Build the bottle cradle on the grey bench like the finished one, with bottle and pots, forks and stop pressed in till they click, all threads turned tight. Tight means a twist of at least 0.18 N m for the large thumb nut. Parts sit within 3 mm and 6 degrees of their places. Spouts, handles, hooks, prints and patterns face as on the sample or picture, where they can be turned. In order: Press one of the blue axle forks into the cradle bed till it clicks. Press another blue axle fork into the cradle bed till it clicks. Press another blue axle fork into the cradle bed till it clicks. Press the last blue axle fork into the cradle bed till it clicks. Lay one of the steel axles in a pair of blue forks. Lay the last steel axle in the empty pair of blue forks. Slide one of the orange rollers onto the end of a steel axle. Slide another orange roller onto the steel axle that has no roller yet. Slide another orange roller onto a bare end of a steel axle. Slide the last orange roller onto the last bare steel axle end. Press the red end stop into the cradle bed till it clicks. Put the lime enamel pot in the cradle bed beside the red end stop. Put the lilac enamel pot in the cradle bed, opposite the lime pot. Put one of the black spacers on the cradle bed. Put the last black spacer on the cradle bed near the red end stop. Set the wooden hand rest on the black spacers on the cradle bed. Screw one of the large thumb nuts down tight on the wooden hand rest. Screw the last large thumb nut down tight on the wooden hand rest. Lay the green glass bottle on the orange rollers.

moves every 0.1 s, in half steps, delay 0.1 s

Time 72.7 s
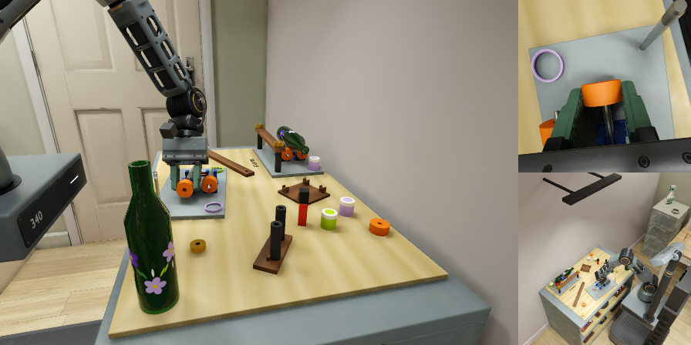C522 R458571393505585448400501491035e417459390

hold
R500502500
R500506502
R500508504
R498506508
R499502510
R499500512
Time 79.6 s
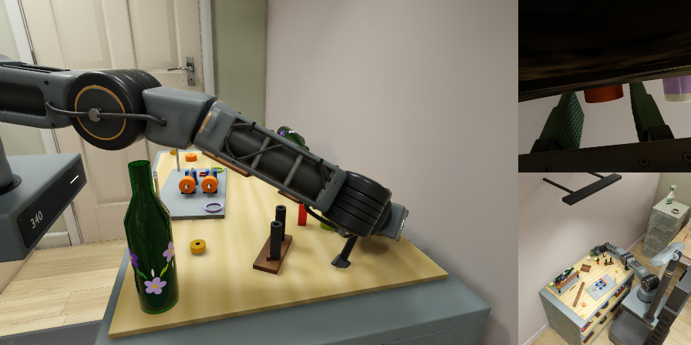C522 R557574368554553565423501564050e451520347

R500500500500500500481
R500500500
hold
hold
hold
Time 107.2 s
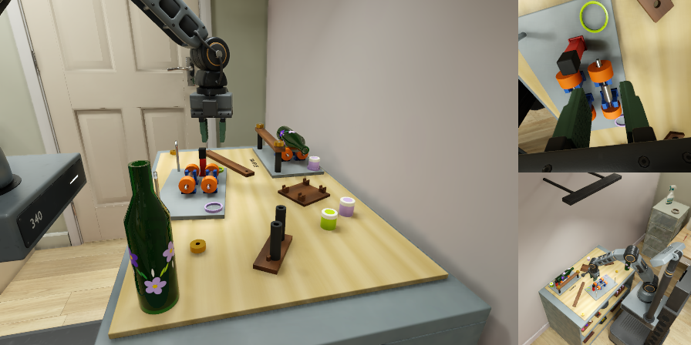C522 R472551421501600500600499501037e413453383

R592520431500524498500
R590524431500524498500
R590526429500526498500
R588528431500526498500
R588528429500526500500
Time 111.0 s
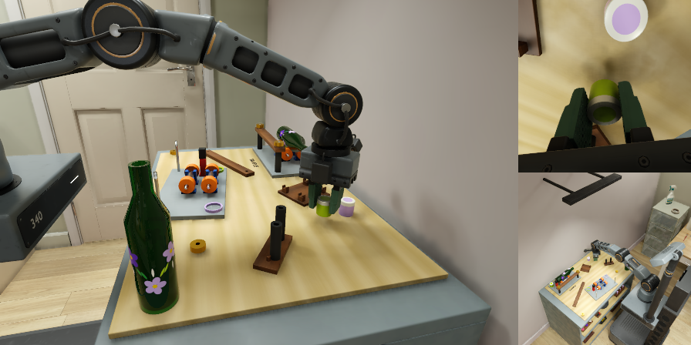C522 R529569375501600500585499447030e449496365

R434476580500502502500
R431486584
R429492584500502502500
R429496582500504502500
R429498582
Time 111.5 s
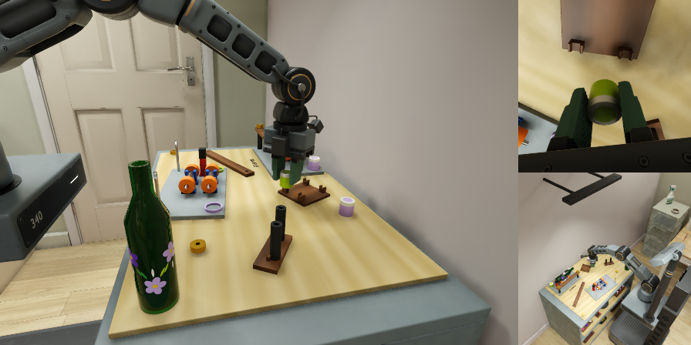C522 R511564396500600500584500445030e440477375

R429500582500502502500
R426502580500504502500
R426506578
R422508579502506500500
R422508577500506500500
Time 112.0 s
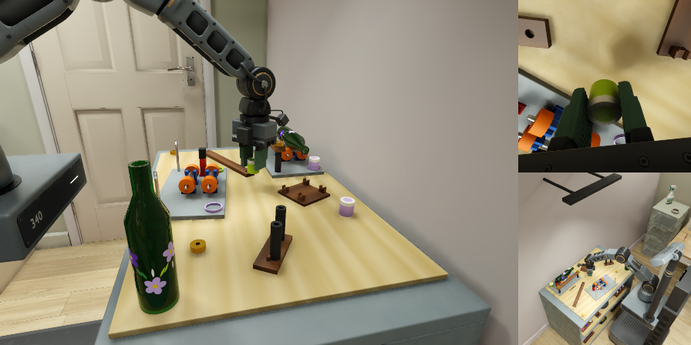C522 R492565417499600500582501443030e431469385

R422510573500506500500
R422512567500506498500
R425514558502508498500
R438512542502508500500
R455510527500506500500
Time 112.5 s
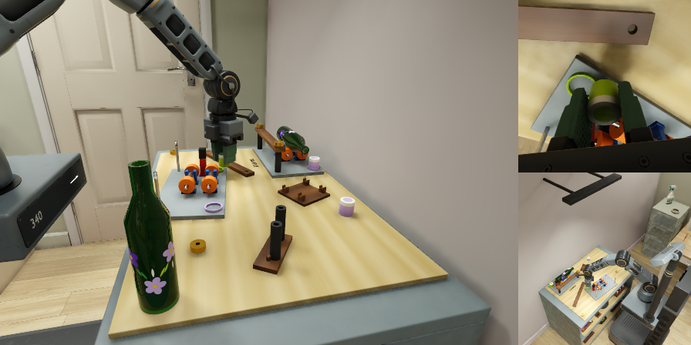C522 R473568435501600500578500437030e422465394

R477506513
hold
hold
hold
R500506500
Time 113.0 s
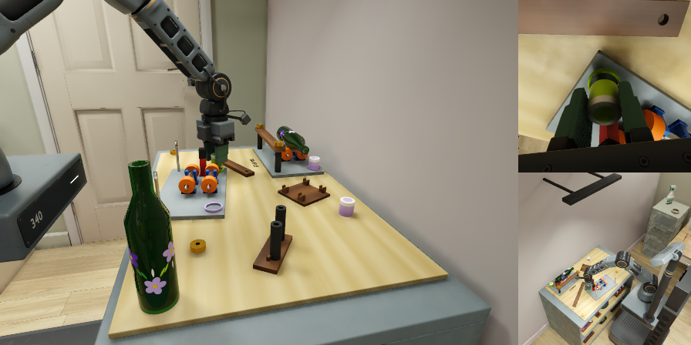C522 R468569437501600500577499436030e419465396

R500514500
R500516500
R500514500
R500510500
R500510500
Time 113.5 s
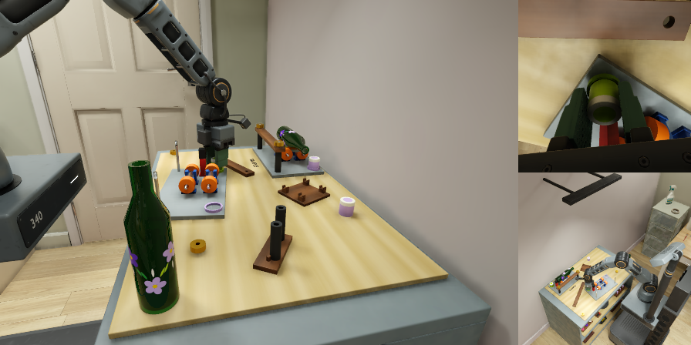C522 R468572437501600500577500436030e420466397

hold
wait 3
R500502498500500500510
hold
hold
R500500500
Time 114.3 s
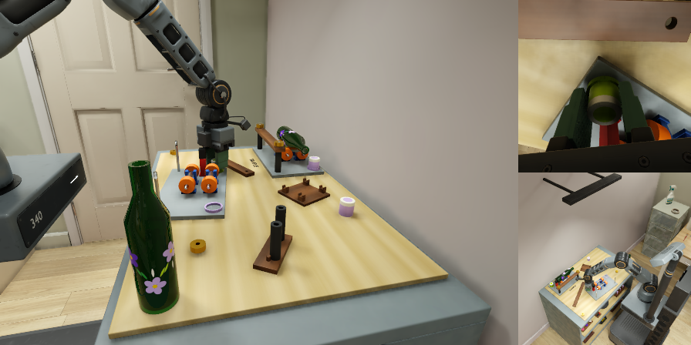C522 R468573437501600500577499436035e420467397

R500494500
R500478500
R506460498502500500500
R525446487506502496500
R548448471510504491505
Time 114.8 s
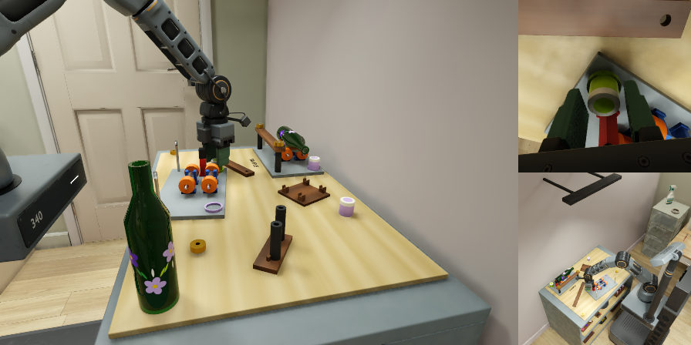C522 R469569437501600501577500436040e419465396

R572460456512506491500
R589474447510506491500
R599486444510504491500
R601492442509504489500
R599498440509504489500
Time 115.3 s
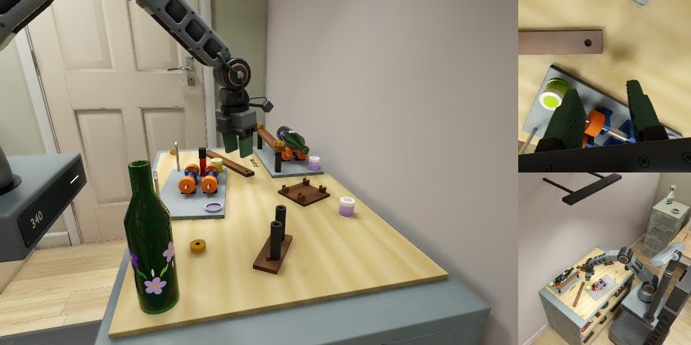C522 R490560424509599510574500433045e426463385

R599502440508504492500
R599504440508504492500
R599506438508504492500
R595508437508504492500
R593510437508504492500
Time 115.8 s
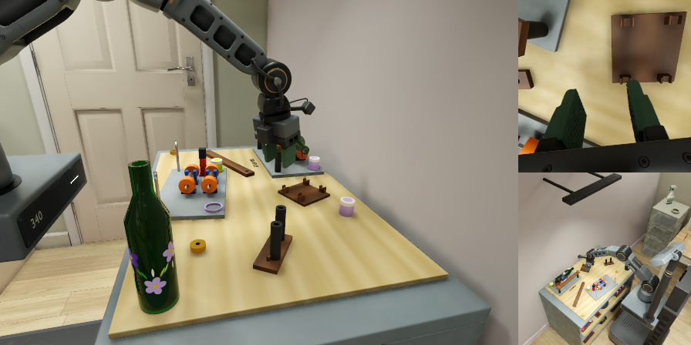C522 R513560410516597516571500430045e435471378

R594512433508504492500
R590514431508504494500
R584516433506504494500
R575516438506504494500
R559514451504502494500
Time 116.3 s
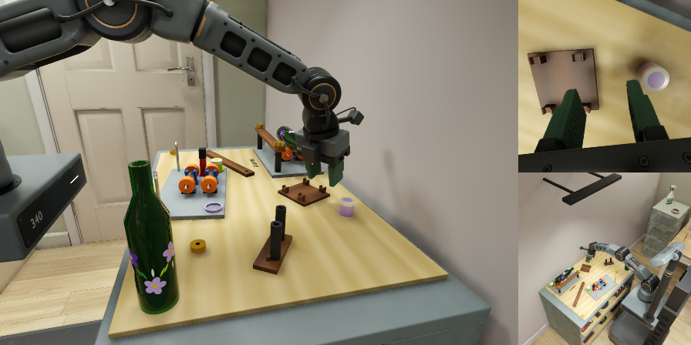C522 R536563392523595521569500428045e446489369

R542510464504502496500
R521504483
hold
hold
hold
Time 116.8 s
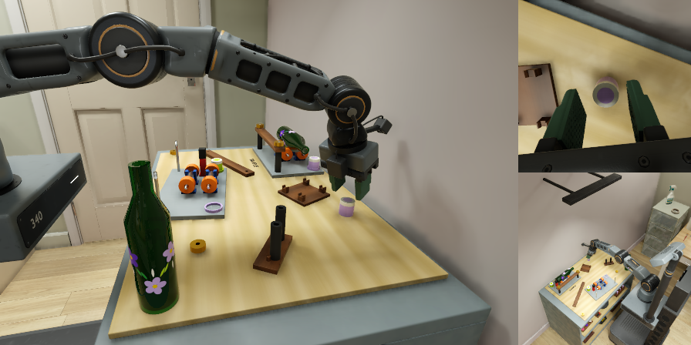C522 R546565384525594523568500427045e450502365

R500500500
hold
R500510500
R500528500
R498540500
R498542500
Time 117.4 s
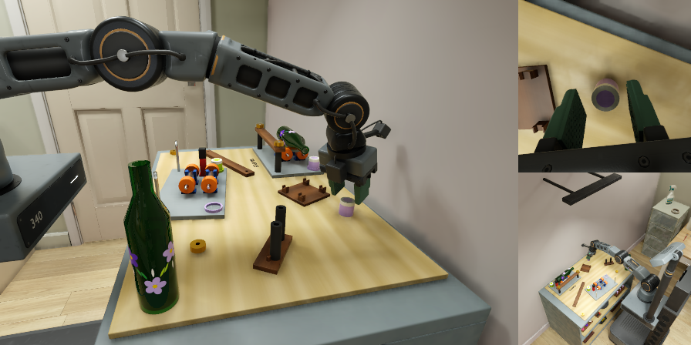C522 R546569384526594523568500427045e451503365

R500530500
hold
R500502500
R500498500500500498482
hold
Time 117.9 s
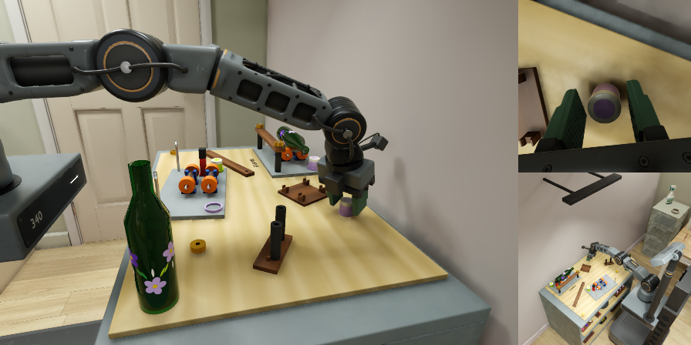C522 R545574384526594523568500427045e451507365

R500500500
hold
hold
hold
hold
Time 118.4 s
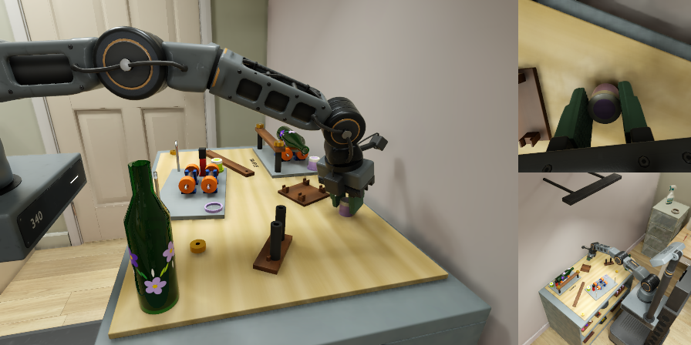C522 R545574384526594523568499427030e451506365

R496488500500498502500
R492472500500494502500
R472458500500486502500
R442454499500476502500
R414458501500468502500
R398472502500464502500
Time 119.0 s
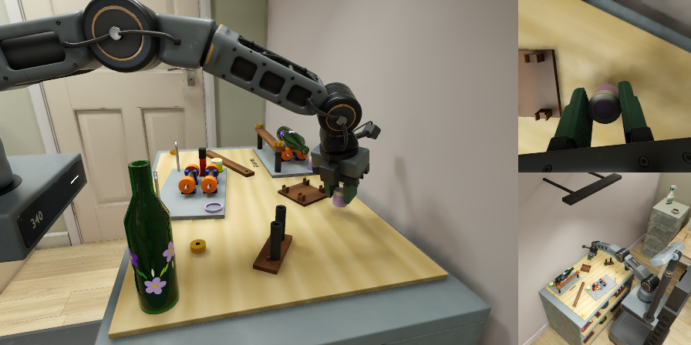C522 R539567384523594526575500434030e448493364

R388486502500464502500
R386494500500464502500
R386502500500466500500
R388506498500468500500
R386508498500472500500
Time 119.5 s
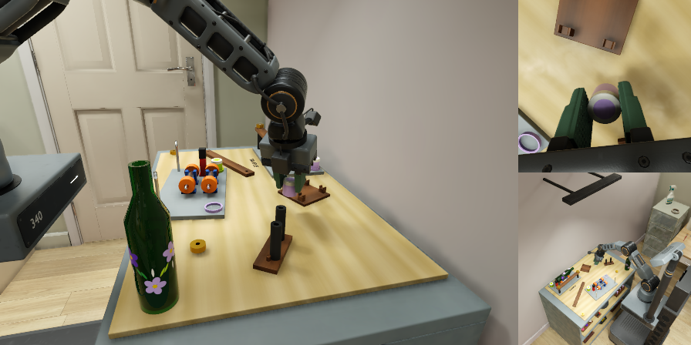C522 R512564385514594531592500460030e436468363

R390510498500476500500
R394514496500478500500
R397514494500482500500
R416512495500490500500
R438510496500494500500
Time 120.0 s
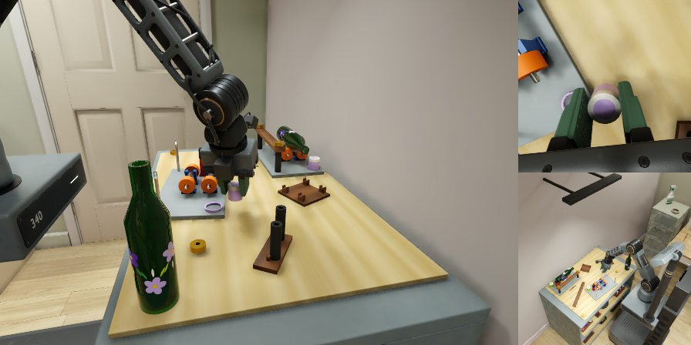C522 R481567384508594533598499481030e423454362

R462508496
R484504497
hold
hold
hold
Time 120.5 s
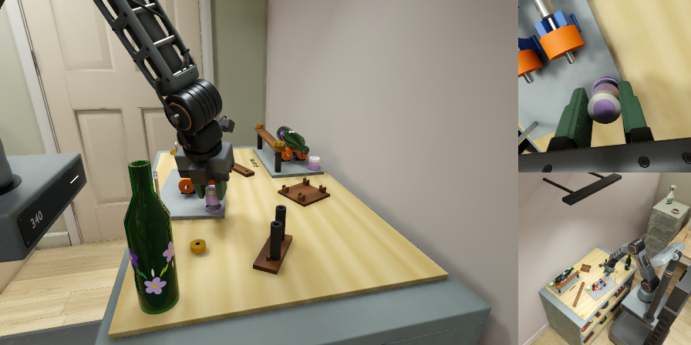C522 R474568383507594534598499483030e421453362

R500506500
R500514500
R500516500
R502514500
R500510500
R500510500
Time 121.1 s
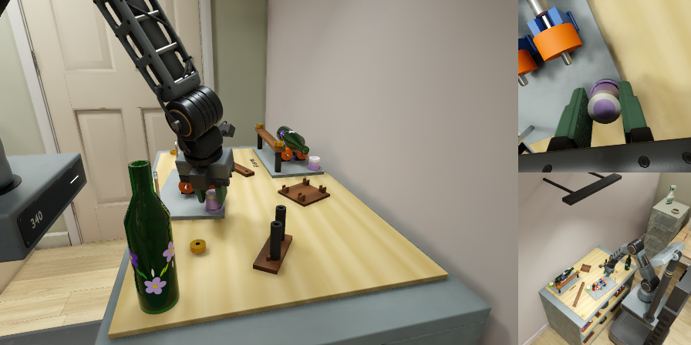C522 R474571383507594534598499483030e423455362

hold
hold
hold
R500502500500500500510
hold
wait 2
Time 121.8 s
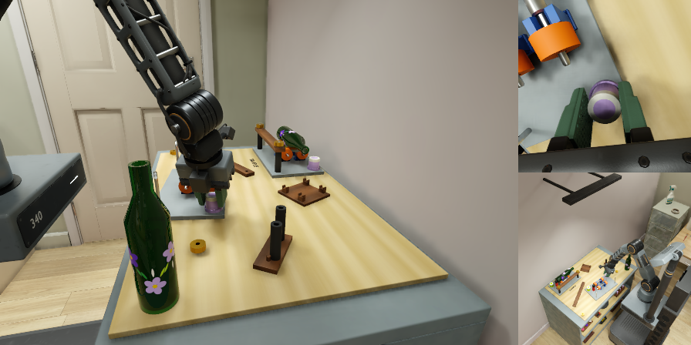C522 R474572383507594534598499483030e424455362

hold
hold
R500496500
R500480500
R502464498
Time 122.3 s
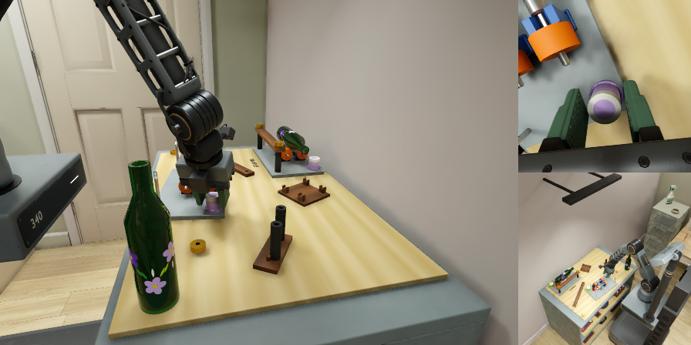C522 R474572383507594534598499483040e424455362

R509450487496496500500
R520444473490490501500
R539450450484482501500
R554462431480478501500
R562478420478476499500
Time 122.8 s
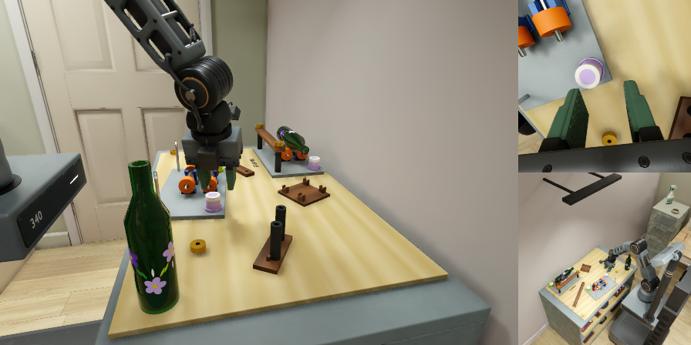C522 R480559376504596526600498492040e419451360

R563486418478474499492
R565492416478474499500
R567498416478474499500
R562504422480478497500
R554508431484482497500
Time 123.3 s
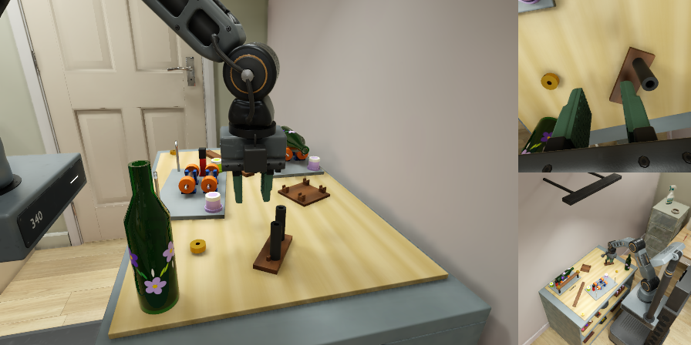C522 R496556354500600507599499515032e426457355

R543508447490488499500
R532508462492492500500
hold
R504502496
hold
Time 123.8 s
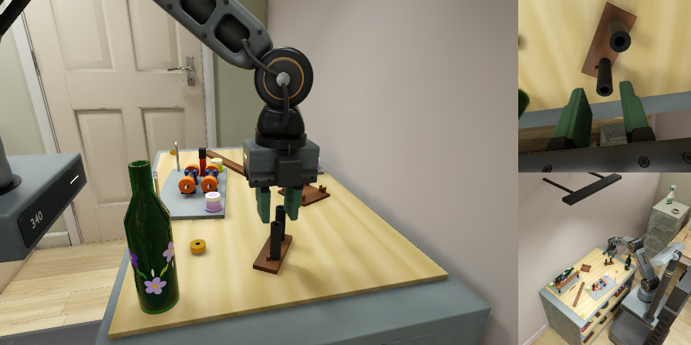C522 R504558344500600500597500523032e433464351

hold
R500518500
R500536500
R500548500
R500544500
R498528500
